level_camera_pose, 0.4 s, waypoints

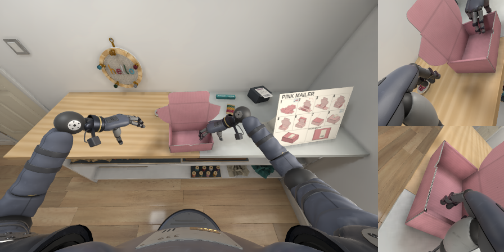R 125 586 405, -2 100 5, -100 -3 9, 96, tips 15 -12 123, 24 106 124, 6 106 125, -10 40 62, -21 39 59. L -263 468 349, 12 98 13, -70 18 -69, 96, tips 15 13 122, 21 -107 124, 4 -107 125, -12 -107 121, -28 -105 102. Base. Head 0 50. Camera 632, 0 76 65, 100 0 0
R531647351498600505400497509096t500500500i500500500m500500500r500500500l500500500 L434617337512598513430518431096t500500500i500500500m500500500r500500500l500500500 B500500500 E500500

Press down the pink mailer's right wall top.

R533648351500600500400500510096m499499500r500500507l501500500 L434617338512598512430517431096t500499500i501500500 E501500
